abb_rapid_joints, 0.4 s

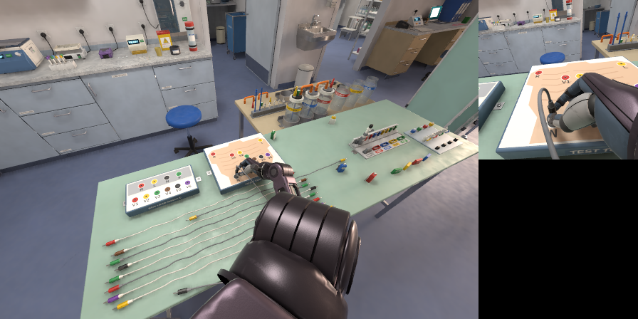R joints -17 13 52 107 56 -59 21, 345 -438 913, 58 43 -69, 60 -80 0, 1, tips 13 31 104, 13 50 105, 6 38 53, -8 36 47, -19 35 42. Torso joints 761. Base. Head -56 48. Camera 93 -69 1481, 37 -56 -74, -83 -55 0
MoveAbsJ [-17.3,12.9,52.0,107.3,55.7,-58.6,20.8], vmax, fine, tool0;
g_MoveTo 0.9;
Set_thumb [12.8,30.5,104.1];
Set_index [13.2,50.0,104.9];
Set_middle [5.6,38.1,52.7];
Set_ring [-8.2,36.2,47.1];
Set_little [-18.6,34.9,42.4];
Set_torso [761.3];
Set_base [0.0,0.0,0.0];
Set_head [-56.5,47.6];

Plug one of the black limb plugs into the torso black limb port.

MoveAbsJ [-17.3,12.8,51.9,106.8,55.9,-58.2,20.3], vmax, fine, tool0;
g_MoveTo 0.0;
Set_thumb [14.1,40.0,101.0];
Set_index [14.3,41.1,101.8];
Set_ring [-8.3,36.3,47.0];
Set_little [-18.4,34.9,42.3];
Set_base [-0.2,-0.1,0.0];
